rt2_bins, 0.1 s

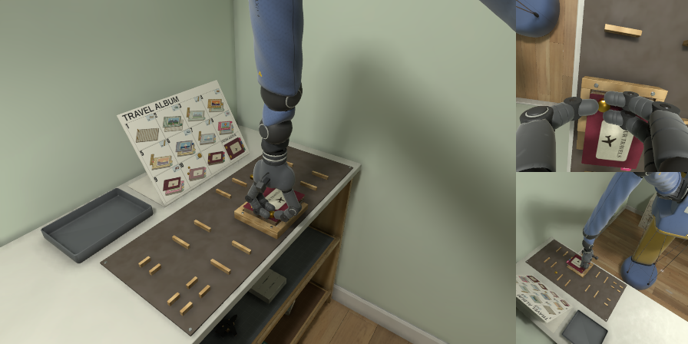R 524 -681 42, 1 0 -100, 97 -26 1, 7, tips 0 -17 158, 15 12 160, -15 13 159. Base. Camera 358 16 633, 24 -81 -53, -96 -29 0

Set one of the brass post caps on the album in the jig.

0 128 128 128 128 128 127 255 128 128 128 128 128 128 128 128 128 128 128 128
